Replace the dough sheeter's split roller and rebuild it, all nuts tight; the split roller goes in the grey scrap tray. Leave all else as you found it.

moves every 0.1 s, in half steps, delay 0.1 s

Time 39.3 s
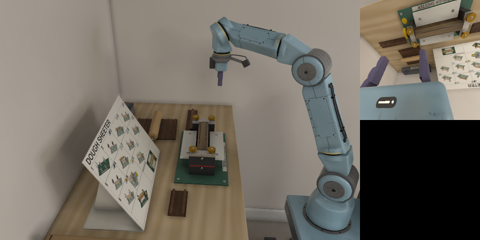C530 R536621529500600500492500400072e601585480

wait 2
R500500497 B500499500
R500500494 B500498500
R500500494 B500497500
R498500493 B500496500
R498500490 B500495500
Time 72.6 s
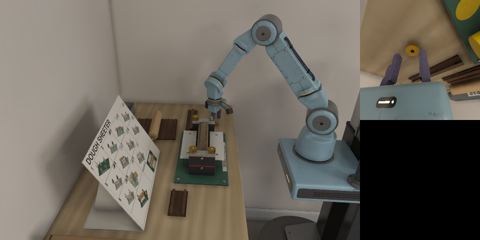C530 R537687572500600501436500423040e581571544

R488406510500608500500
R486416506500610500500
R482432499500610500500
R480450490500606500503
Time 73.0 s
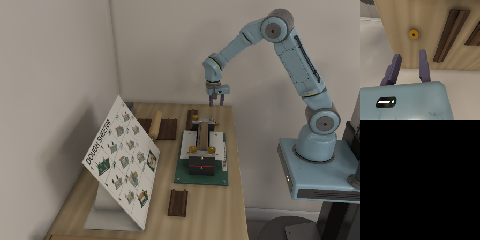C530 R534666574500600500400500491040e586566533

R476466478500608500500
R473480470500604500500
R471490463500604500500
R473498459500602500500
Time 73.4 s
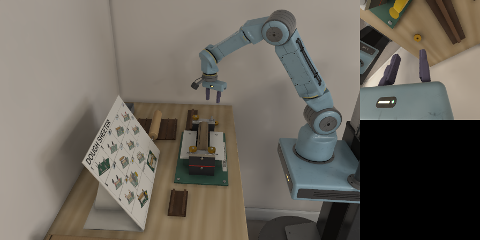C530 R529658570500600500425500566043e584566524

R472500453500602500500
R472502447500604500500
R473502443500606500500
R475500442500604500500
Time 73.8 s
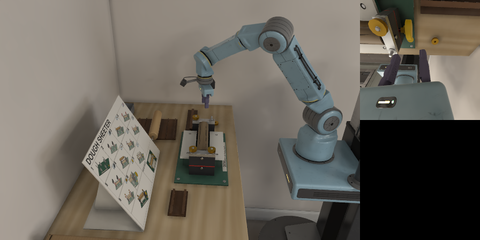C530 R523658560500600500494500600043e579570511

R476506443500602500500
R481518450500598500500
R489520468500572500500
R495510487500530500500
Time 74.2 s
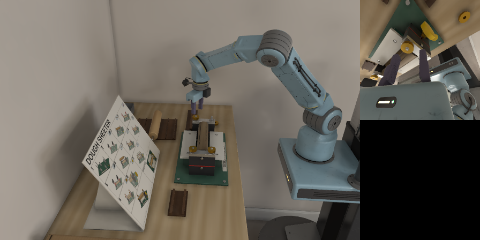C530 R518659547500600500566500575043e574577496

hold
R500500500500500500500
hold
R500500500500500500497
R501514501
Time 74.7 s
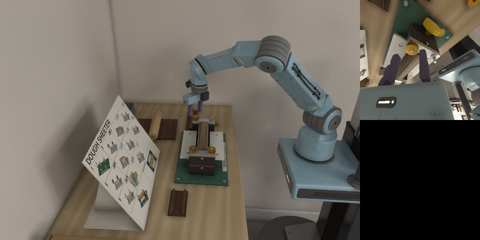C530 R518661546500600500576500565043e573579493

R503536500500498500497e479526484
R501538499e476530478
R497520497500500500479
R497504500
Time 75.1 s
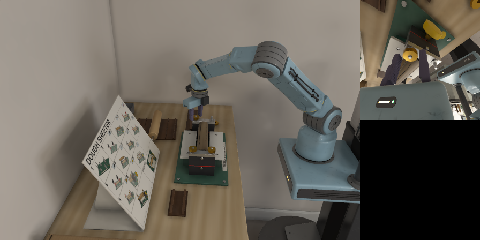C530 R518667545500600500575500566040e570583490

R494502495
R494502500501470499500
R490502505501424499500
R487502505501398501500
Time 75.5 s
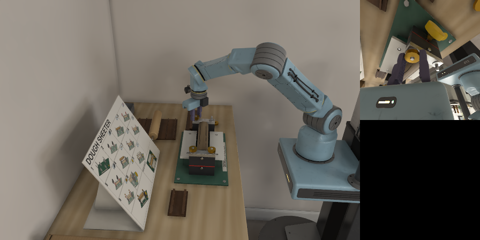C530 R517667545500600500569500572029e569583491

R486502503500386500500
R486502501500386500500
R486502498500390500500
R488502495500388500500
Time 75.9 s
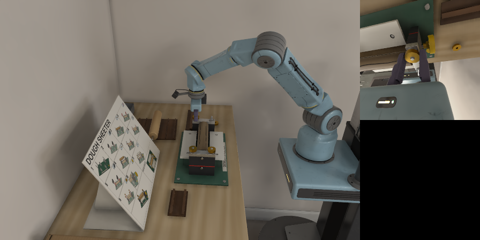C530 R514667546500600500495500600029e572577501

R488502492500386500500
R492502490500388500500
R494502489499390499500
R497502489499386499500
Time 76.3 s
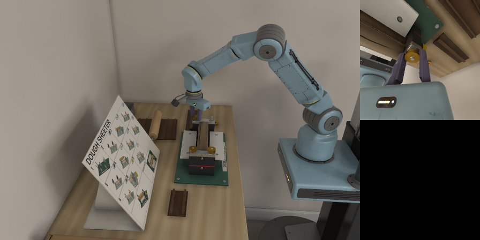C530 R512667545500600501422500563029e574574510

R499502486499388499500
R504502487499388499500
R505502488500388497500
R508502491501390499500
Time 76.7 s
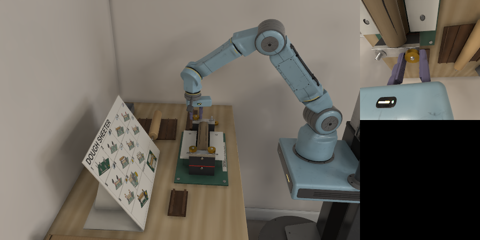C530 R511667542500600500402500482029e576571517

R511502491501388499500
R513502495500390497500
R514502497500390497500
R516502501501388499500
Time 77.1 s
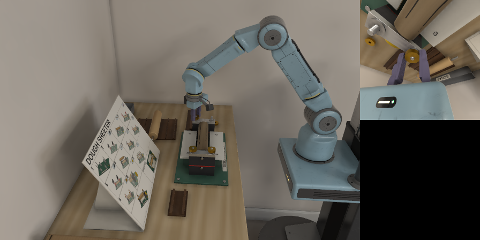C530 R512667539500600500448500415029e579569524

R516502504501388499500
R514502505501388499500
R513502509501388499500
R512504511501388499500
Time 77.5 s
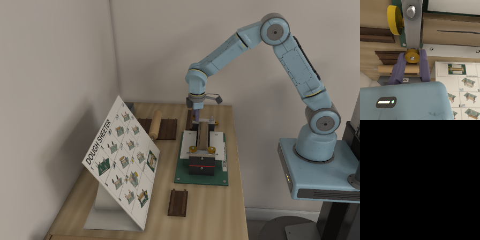C530 R515667539500600500530500405029e582568531

R509504514500390497500
R508504515500390497500
R504504517499392499500
R501504517499394499500
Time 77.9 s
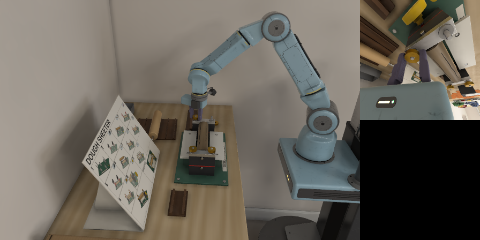C530 R517666541500600500591500459029e584567538

R499504516500392497500
R496504516500394497500
R495504514500392497500
R491504513500394497500
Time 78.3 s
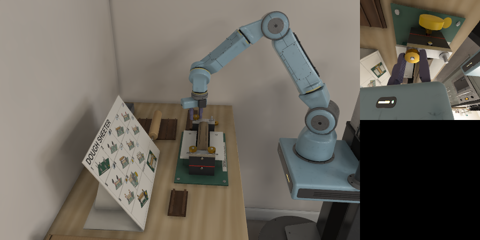C530 R518666543499600500593501538029e586569546

R491504510500396497500
R490504508500406497500
R493504505501448499500
hold
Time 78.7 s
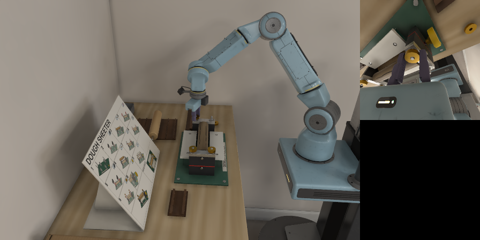C530 R516666545499600500539501592029e585572553

R499504501501498499500
hold
hold
R502504507501502499510
